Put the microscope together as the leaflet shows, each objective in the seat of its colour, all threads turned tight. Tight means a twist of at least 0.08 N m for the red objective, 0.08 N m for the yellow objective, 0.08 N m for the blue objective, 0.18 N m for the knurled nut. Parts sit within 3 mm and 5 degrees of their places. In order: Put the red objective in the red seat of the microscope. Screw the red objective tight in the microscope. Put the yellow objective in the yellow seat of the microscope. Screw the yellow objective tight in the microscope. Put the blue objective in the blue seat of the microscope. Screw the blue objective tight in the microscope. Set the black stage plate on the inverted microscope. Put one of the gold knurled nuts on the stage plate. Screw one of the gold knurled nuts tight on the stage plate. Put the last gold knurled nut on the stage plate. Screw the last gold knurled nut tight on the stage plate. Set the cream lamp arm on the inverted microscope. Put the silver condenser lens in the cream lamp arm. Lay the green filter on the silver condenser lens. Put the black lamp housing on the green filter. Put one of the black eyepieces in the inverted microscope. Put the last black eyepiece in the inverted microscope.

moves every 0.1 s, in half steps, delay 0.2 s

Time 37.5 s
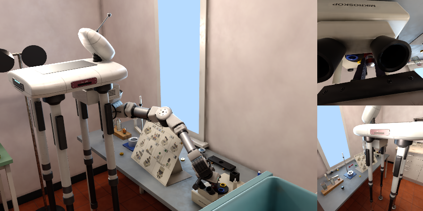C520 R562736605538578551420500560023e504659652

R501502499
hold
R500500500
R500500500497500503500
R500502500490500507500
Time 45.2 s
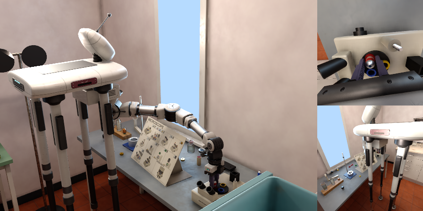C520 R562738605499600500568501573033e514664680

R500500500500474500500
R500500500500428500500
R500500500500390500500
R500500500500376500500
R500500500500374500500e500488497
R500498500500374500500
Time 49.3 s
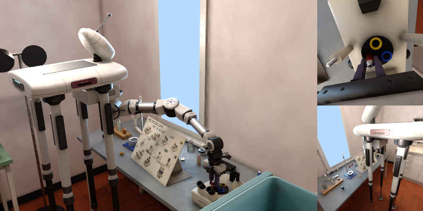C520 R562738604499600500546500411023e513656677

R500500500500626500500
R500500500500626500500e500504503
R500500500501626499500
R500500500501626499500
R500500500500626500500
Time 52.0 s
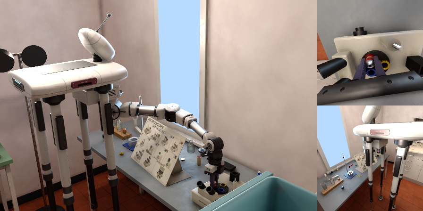C520 R562738605499600500568501573024e514664679

hold
R500500500500492500500
R500500500500450500500
R500500500500406500500e500488497
R500500500500380500500
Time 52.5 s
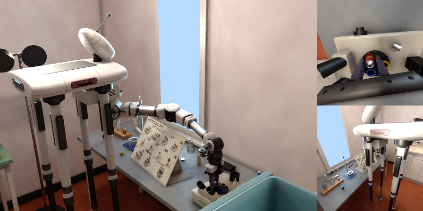C520 R562738605499600500551501586033e514664679

R500500500500376500500
R500500500500374500500
R500500500500374500500
R500500500500374500500
R499500499499374499500
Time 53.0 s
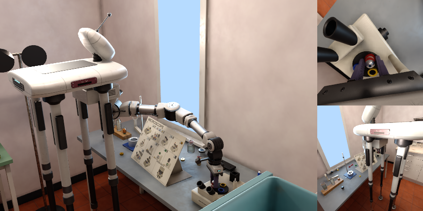C520 R562738605499600500449500586033e514662679

R500500500499374499500
R500500500500374500500
R500500500499374501500
R500498500499374501500
R501500501500374500500
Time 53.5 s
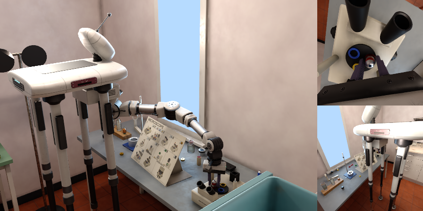C520 R562738604499600500400499495033e514660679

R500500500500374500500
R500500500500374500500e497484497
R500500500500374500500
R500500500500374500500
R500500500500374500500
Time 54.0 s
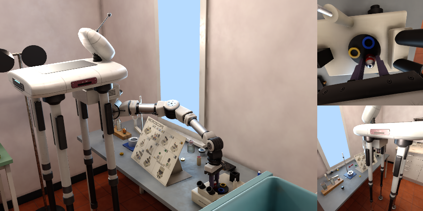C520 R562738604499600500458500409033e513658678

R501500501500374500500
R500500500500374500500
R500498500500374500500
R499498499499374499500
R500500500499374499500
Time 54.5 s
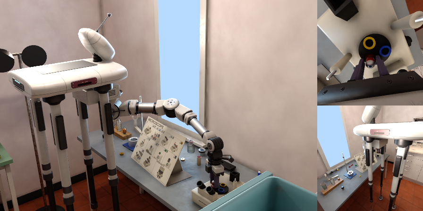C520 R562738605499600500561500420033e513656677

R500502500499374501500
R500500500499374501500
R500498500500382500486
R500498500500422500500
R500500500500466500500e497492497
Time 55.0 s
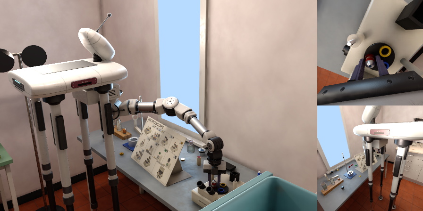C520 R562738604500600500599500512033e513653676

hold
hold
hold
R501500501500508500494
R501500501500548500500
R501500501500594500500
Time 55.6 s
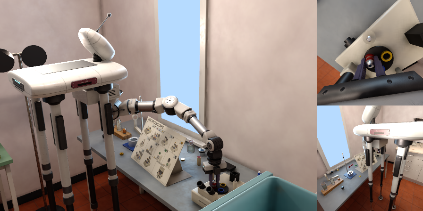C520 R562738604500600500598500519023e512652675

R500502500501620499500
R500502500501624499500
R500502500501626499500
R500502500500626500500
R500502500500626500500
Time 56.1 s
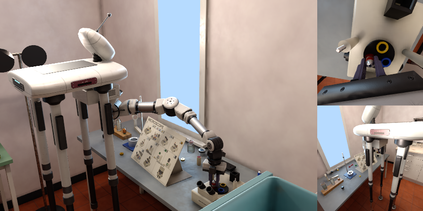C520 R562738604500600500579500439023e513655677

R500502500501626499500
R500502500501626499500
R500502500500626500500
R500502500500626500500
R500502500500628500500
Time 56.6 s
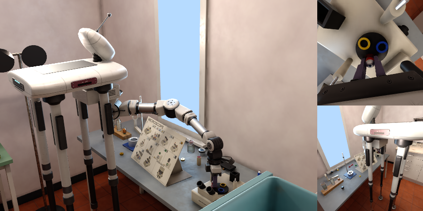C520 R562738604500600500483500401023e513658678

R500502500500628500500
R500502500501626499500
R500502500501626499500
R500502500501626499500
R500502500500626500500
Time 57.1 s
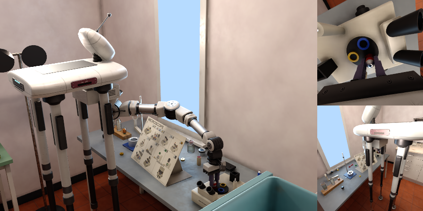C520 R562738604500600500405499469023e514660679

R500502500500626500500
R500502500501626499500
R500502500501626499500
R500502500501626499500
R500502500500626500500
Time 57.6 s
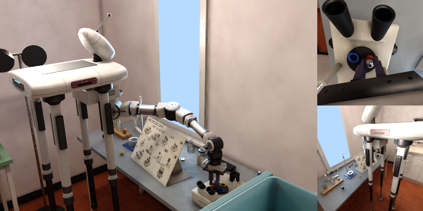C520 R562738604499600500428500570023e514662680

R500502500500626500500
R500500500500626500500
R500500500500628500500
R500500500501620499500
R500500500501578499500
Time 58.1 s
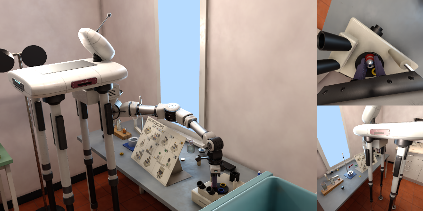C520 R562738604499600500539501592023e514664680

R500500500500532500500
hold
hold
R500500500500500500510
hold
